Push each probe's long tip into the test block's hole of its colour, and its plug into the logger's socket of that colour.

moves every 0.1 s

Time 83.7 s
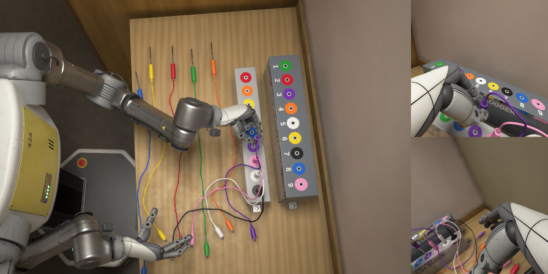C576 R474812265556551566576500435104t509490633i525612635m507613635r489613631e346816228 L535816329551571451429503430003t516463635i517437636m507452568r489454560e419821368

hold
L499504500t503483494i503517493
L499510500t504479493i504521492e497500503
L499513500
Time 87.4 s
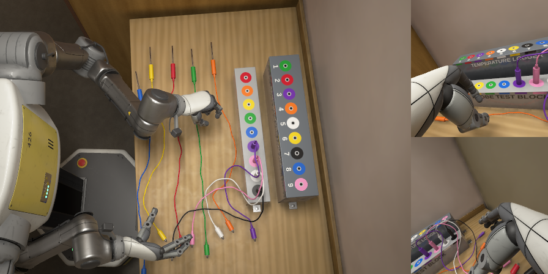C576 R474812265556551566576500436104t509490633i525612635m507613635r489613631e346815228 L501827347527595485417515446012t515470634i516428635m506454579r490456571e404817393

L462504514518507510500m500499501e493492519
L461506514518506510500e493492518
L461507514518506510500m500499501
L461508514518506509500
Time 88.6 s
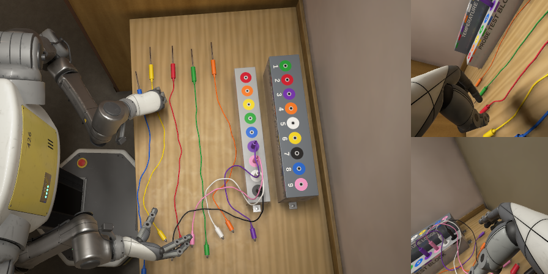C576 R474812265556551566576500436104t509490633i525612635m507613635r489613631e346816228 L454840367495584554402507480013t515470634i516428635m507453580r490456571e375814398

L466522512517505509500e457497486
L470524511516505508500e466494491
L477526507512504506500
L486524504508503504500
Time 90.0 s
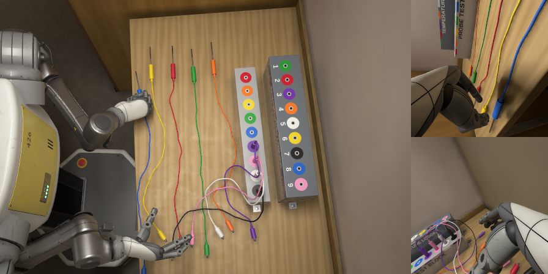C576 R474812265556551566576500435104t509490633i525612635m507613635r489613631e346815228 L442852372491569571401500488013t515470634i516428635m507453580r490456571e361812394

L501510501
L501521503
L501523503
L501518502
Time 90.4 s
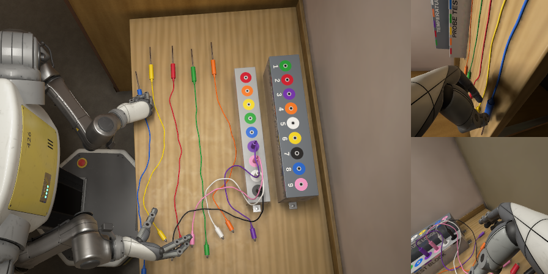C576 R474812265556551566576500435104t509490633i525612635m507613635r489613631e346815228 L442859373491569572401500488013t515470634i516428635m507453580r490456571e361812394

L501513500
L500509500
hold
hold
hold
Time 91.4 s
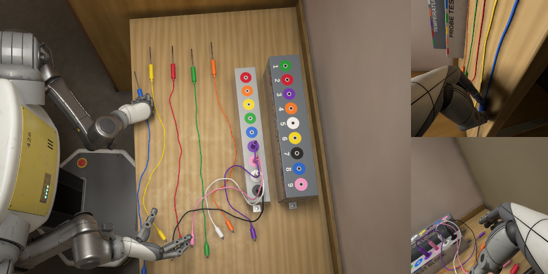C576 R474812265556551566576500435104t509490633i525612635m507613635r489613631e346815228 L443862373491569571401500488008t516466634i516430636m507453580r490456571e361812394

Lt501497500i501507499
Lt500497500i501508499
Lt500497500i501509499
Lt500497500
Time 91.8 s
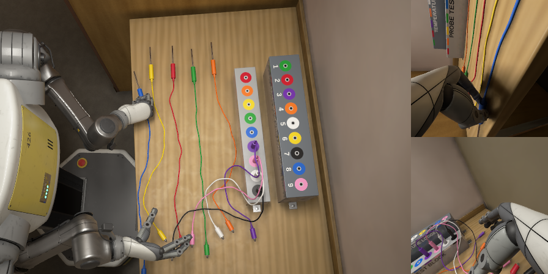C576 R474812265556551566576500435104t509490633i525612635m507613635r489613631e346815228 L443862373492569572401500488004t516463634i516434637m507453580r490456571e361812394

Lt500496498i501509497
Lt501485495i503519493m500500497r500500497
Lt502475490i505528488
L499499500t503473489i506528487m500500496r500500497e502500503
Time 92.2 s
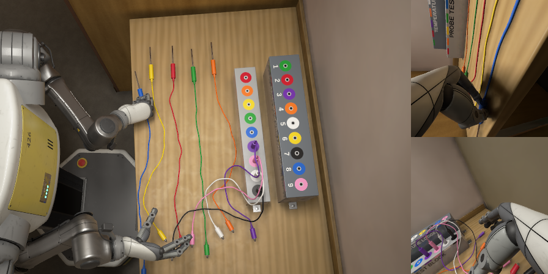C576 R474812265556551566576500435104t509490633i525612635m507613635r489613631e346815228 L443862373492569572401500488001t517462634i517436636m507453578r490456569e361812394

L499495500t503473489i506529487m500500497r500500497
L499490500t503473489m500500497r500500497
L500485499t502480493i504521492m500500497r500500497
L503479498499499499500t501488496i502513496m500500497r500500497
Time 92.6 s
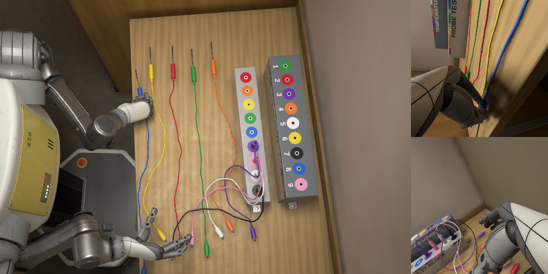C576 R474812265556551566576500435104t509490633i525612635m507613635r489613631e346816228 L442859373491570571401500488001t516462634i517437636m507453574r490456565e361812395

L509471496497499498500t501487496m500500497r500499497
L518467494493498496500t501487496m500500497r500499497e511505497
L526466492488496494500t501486495i502515494m500500497e516507495
L531467491484494493500t501487496i502513495m500500497r499499498e520510491
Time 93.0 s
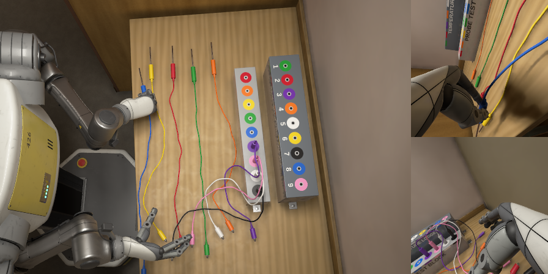C576 R474812265556551566576500435104t509490633i525612635m507613635r489613631e346816228 L447848371493575566401503486002t516463634i517437636m507452571r490455562e365813393

L533468490482493492500t501487496m500499497e521511487
L534470490483493491500t501486496r500499499e524512485
L535472490483494491500t501486496r500499499
L535473489483494491500
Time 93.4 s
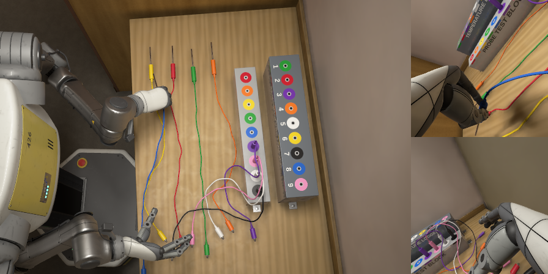C576 R474812265556551566576500435104t509490633i525612635m507613635r489613631e346816228 L463835366497591542404509474003t516463634i517437636m507451568r489454560e375818387

L536473489483494491500
L536474489483494491500
L536475489483494491500e531507483
L535476489483494491500t502486495e531506483
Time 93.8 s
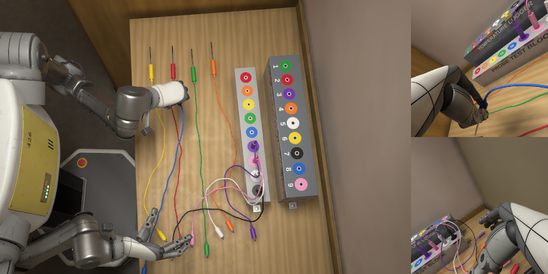C576 R474812265556551566576500435104t509490633i525612635m507613635r489613631e346815228 L479825360506598519408513462003t516463634i517437636m507451568r489454560e387822379

L536476489483494491500t502486495e531505481
L536477489482494491500t502483494i502515495e530504479
L536478489482494491500t502485495i502513495e529502483
L536479489483493491500t502483495i503515495e530498496
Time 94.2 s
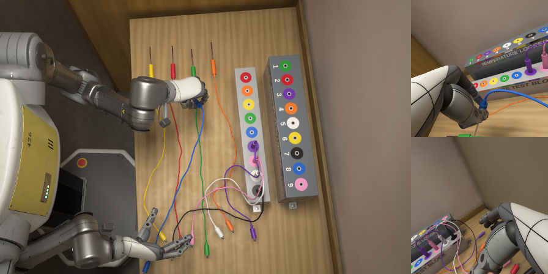C576 R474813265556551566576500435104t509490633i525612635m507613635r489613631e346816228 L495816355517598494413512452002t516462634i517437636m507451568r489454560e400824371

L536479489483493491500t502481493i503518493e530496500
L537480489483494491500t503478492i504521492e529495506
L537482488482494490500t503476490i504524490e525496499
L537483488482494490500t503473489i504526489e523495500
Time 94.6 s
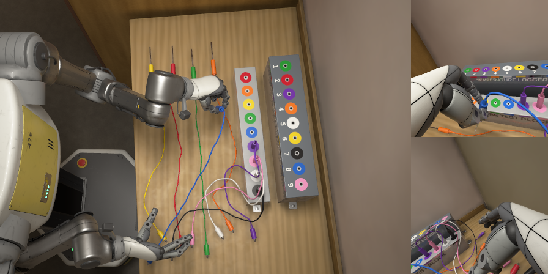C576 R474813265556551566576500435104t509490633i525612635m507613635r489613631e346816228 L509809350528593476419510442002t517462634i519437636m507451568r489454560e413822372

L537484487482494491500t504472488i504527488e521495499
L538487487483493491500t504472488e520494500
L538493487483493491500t504472488e517495500
L532501489486495492500t504472488e509498497
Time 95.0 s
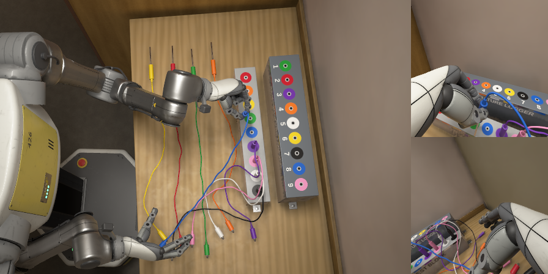C576 R474812265556551566576500435104t509490633i525612635m507613635r489613631e346815228 L525803344542580457425504433001t517462634i517437636m507451568r489454560e421819372

L523510492490497494500t504472488e501500498
L512512495495498497500t504472488e497500502
L503508498498499498500t504472488
L499502500t504475490i505524490
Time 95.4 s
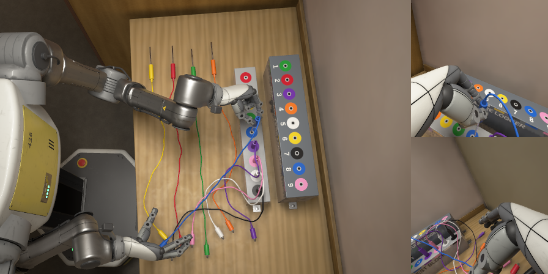C576 R474812265556551566576500435104t509490633i525612635m507613635r489613631e345815228 L535806341549571450428500430001t517462634i517437636m507451568r489454560e422819372

Lt503483494i503516494
Lt502487496i502512496
hold
Li502513496
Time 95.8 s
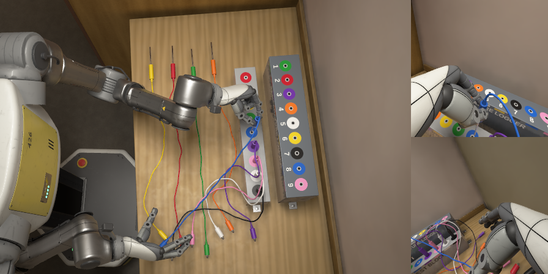C576 R474812265556551566576500435104t509490633i525612635m507613635r489613631e346815228 L535806341549571450428500430002t516462634i517436636m507451568r489454560e421819372

hold
L498499500
hold
hold
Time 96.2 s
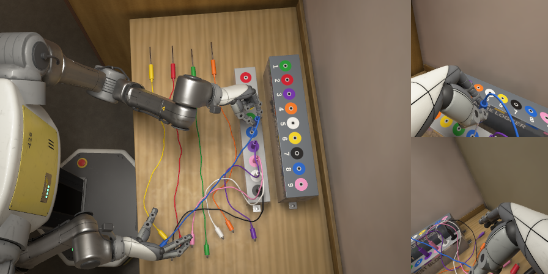C576 R474812265556551566576500435104t509490633i525612635m507613635r489613631e346815228 L534806341549571450428500430002t516462634i517436636m507451568r489454560e421819372

hold
L499507500501500498500
L498514500502499496500
L498517500502499495500t503485495i503514495
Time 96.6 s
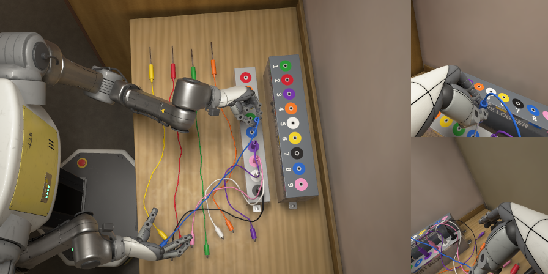C576 R474812265556551566576500435104t509490633i525612635m507613635r489613631e346815228 L534810341552570451429504430002t516462634i517436636m507451568r489454560e418820371

L498514500502499495500t503486496i502513496
L498511500
L498509500
L499506500
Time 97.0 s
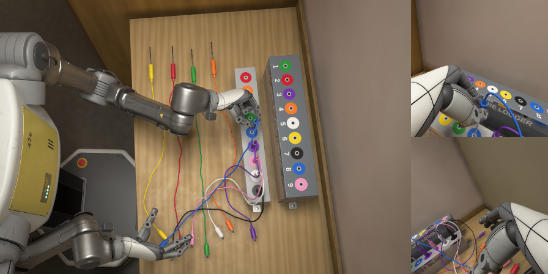C576 R474812265556551566576500435104t509490633i525612635m507613635r489613631e346815228 L534815341555569453429507429002t516462634i517436636m507451568r489454560e413822370

L499505500
hold
hold
hold
L499505500e498500504
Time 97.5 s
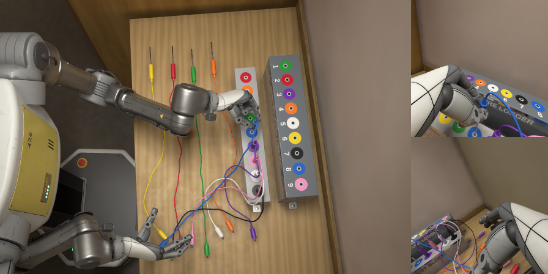C576 R474812265556551566576500435104t509490633i525612635m507613635r489613631e346815228 L534816341555569453430507429002t516462634i517436636m507451568r489454560e413822370

L499510500t503482493i503518493
L499513500t503481493i503519493
L499513499t504479492i504520492
L499513499
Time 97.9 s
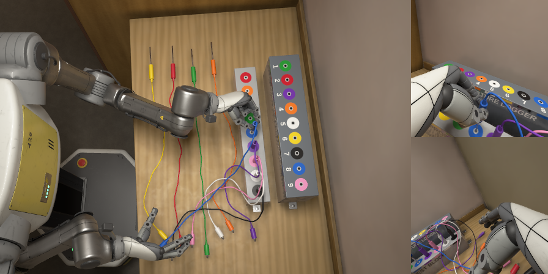C576 R474812265556551566576500435104t509490633i525612635m507613635r489613631e346815228 L534821341554569453429507429002t517462634i517436636m507451568r489454560e411822370

L499512500
L499514500t504478491i503523491e496500505
L499515500t504475490i503527489e497499509
L499516501t505472487i502532485e497499510
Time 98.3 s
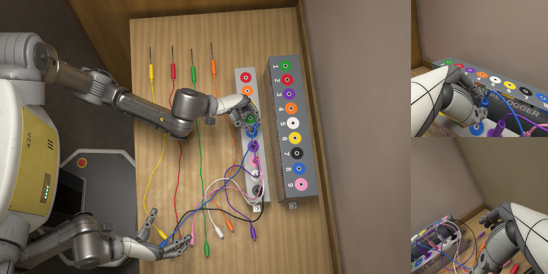C576 R474812264556551566576500435104t509490633i525612635m507613635r489613631e346815228 L534825341555569452430508429000t517459633i523435637m507451568r489454560e409822372

L500519500t505470486i501537481e497499508
L501519500t506466483i507540479
L500518500t506463480i508543476
L500518500t507462479i508542476
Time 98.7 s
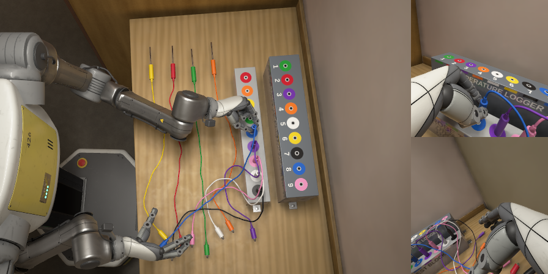C576 R474812264556551566576500435104t509490633i525612635m507613635r489613631e346815228 L534830341555569452430508429000t517459633i517435636m507451568r489454560e408822373

L501517500t507463480
L501513500t507463480
hold
Lt505463480
Lt505463480
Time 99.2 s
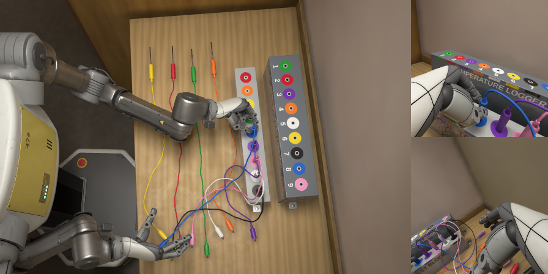C576 R474812264556551566576500435104t509490633i525612635m507613635r489613631e346815228 L534833341555568452429508430000t517459633i517435636m507451568r489454560e407822372

Lt503471487i506534484
L500504500t501490496i502512496
L500500501t500501500i500499500
hold
L499500500i499499500
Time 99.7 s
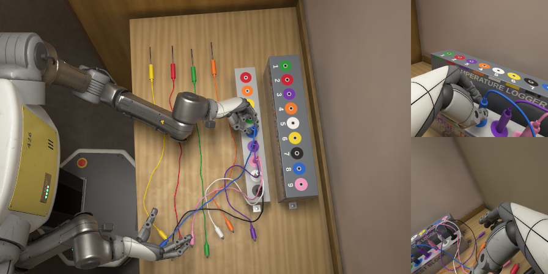C576 R474813264556551566576500435104t509490633i525612635m507613635r489613631e346816228 L534833341555569452429507429003t517462633i517434637m507451568r489454560e407823373

Lt500499500
L498498501t500501500i500497500
L496493503t499506500i499494499m500501503r500501503
L493487506501501500500t498509500m500501505r500501506
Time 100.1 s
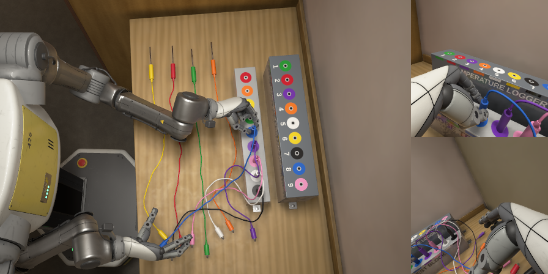C576 R474812265556551566576500435104t509490633i525612635m507613635r489613631e346815228 L534832341555569453430507429006t516464634i517431636m507452568r489454560e407822373

L487483512503501501500t499507500i499498499m500501508r500501507
L482482518506502503500t500503501m500501507r500501506e496495526
L479486520511504505500m500499504r500501505e499492532
L480490520515505508500m500500502r500501504e503489533
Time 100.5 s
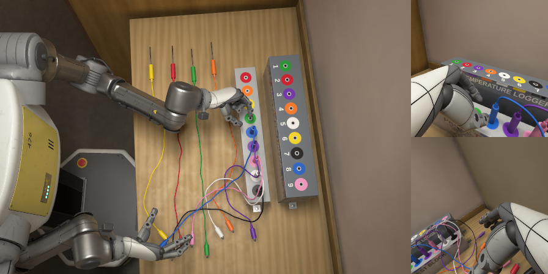C576 R474812265556551566576500436104t509490633i525612635m507613635r489613631e346816228 L527826348551575457427511432014t515470634i516428635m507453576r489456569e405821382

L481495519517506509500i500501500m500500502e505488531
L482498519517506509500m500500502e505488529
L482501519517506509500m500500502e504488527
L482501520517505509500m499500502e504487525
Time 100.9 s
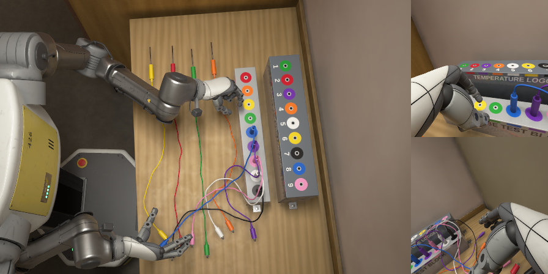C576 R474812265556551566576500435104t509490633i525612635m507613635r489613631e346816228 L519826357538589473420516442013t515470635i516428636m507453578r489456571e406816394

L482502520517505509500
L482504519518506509500
L482505518518506510500
L482506518517506510500
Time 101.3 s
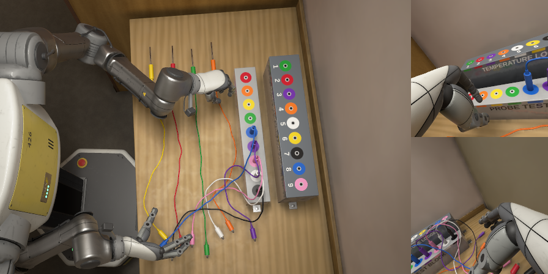C576 R474812265556551566576500435104t509490633i525612635m507613635r489613631e346815228 L512828364526596491415519451013t515470635i516428636m506453580r489456571e407811403

L482506518517505509500
L482507518517506509500
L482508518517506509500e501488518
L483510518517506509500e502487517
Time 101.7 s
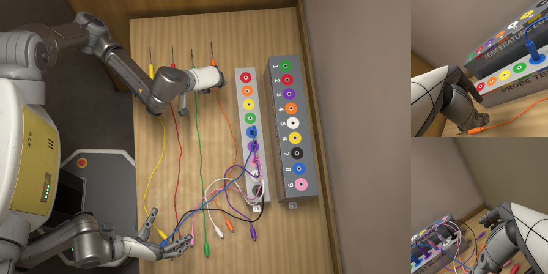C576 R474812265556551566576500435104t509490633i525612635m507613635r489613631e346816228 L504832374512598516408518464013t515470635i516428636m506453580r489456571e407806410

L483511517517505509500
L483511517517505509500
L483512517518505509500
L483514516518506509500
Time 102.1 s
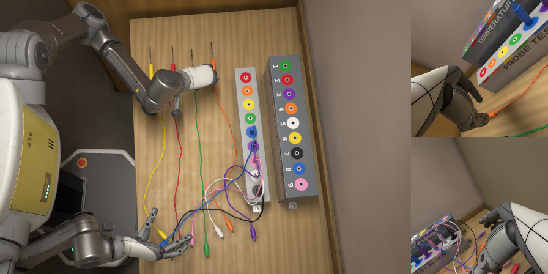C576 R474812265556551566576500435104t509490633i525612635m507613635r489613631e346816228 L497836383503592539404513475013t515470635i516428636m506453580r489456571e406803415

L484516516517506509500
L484518515517505509500
L486520513517505509500e503495504
L487522511517505509500e505497502
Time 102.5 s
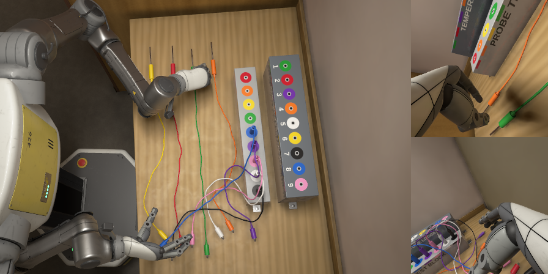C576 R474812265556551566576500435104t509490633i525612635m507613635r489613631e346815228 L491842389496581558402507484013t515470635i516428636m506453580r489456571e406800418

L491523508513504507500
L493523505509503505500
L496514501
L498505499501501501500
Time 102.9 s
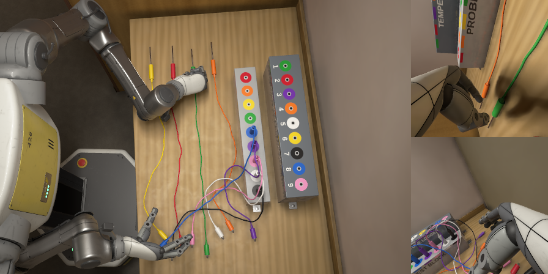C576 R474812265556551566576500435104t509490633i525612635m507613635r489613631e346816228 L488852393493570571400500490013t515470635i516428636m506453580r489456571e407801417

hold
hold
L500509500
L500519501501501500500
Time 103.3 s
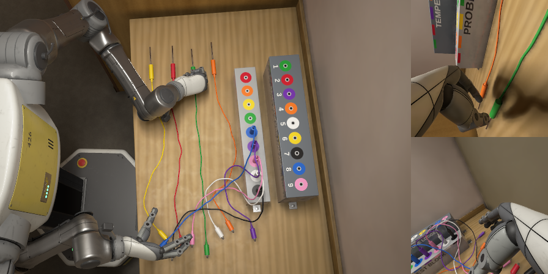C576 R474812265556551566576500435104t509490633i525612635m507613635r489613631e346815228 L488855393493570571400499490013t515470635i516428636m506453580r489456571e407801416

L500522500
L500517500500501499500
L499512499
L498508499
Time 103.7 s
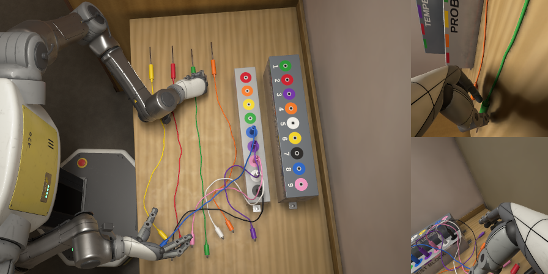C576 R474812265556551566576500435104t509490633i525612635m507613635r489613631e346816228 L488862393494569572400500491013t515470635i516428636m506453580r489456571e406803415

L499504499
hold
hold
Lt501495500i500504500
Lt501494500i500505500
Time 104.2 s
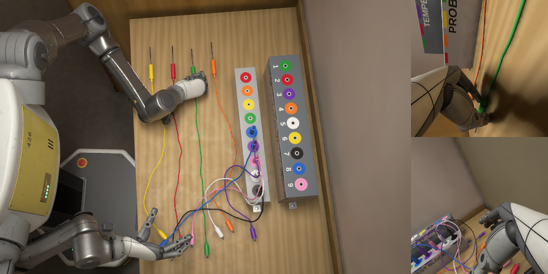C576 R474812265556551566576500435104t509490633i525612635m507613635r489613631e346816228 L488862393494569572400500492013t515470635i516429636m506453580r489456571e406803414

Lt501493500i501506500
Lt501492499i501507499
Lt502492499i501507500
Lt502492499i501506500
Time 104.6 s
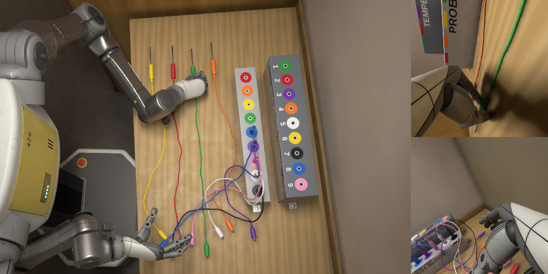C576 R474812265556551566576500435104t509490633i525612635m507613635r489613631e346816228 L488862393494569572400500492005t516466635i517435636m506453580r489456571e406803414

Li500506500
Lt501492498i501507498
Lt502482493i503517493m500500497r500500497
Lt503472488i505526487
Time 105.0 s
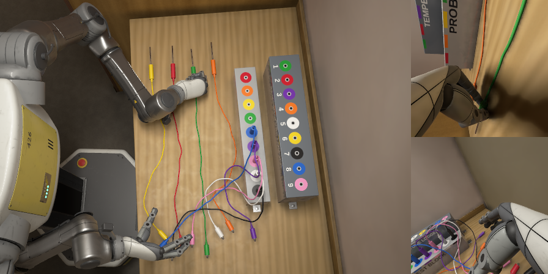C576 R474812265556551566576500435104t509490633i525612635m507613635r489613631e346816228 L488862393494569572400500492002t516463635i517437636m506453578r489456570e406803414

L499499500t503470487i505528486m501500496r500500497
L499495500t503471488i506529486m501500497r500500497e502497504
L498490499t503472489m500500497r500500497e503496505
L499484500t503475490i504526488m500500497r500500497
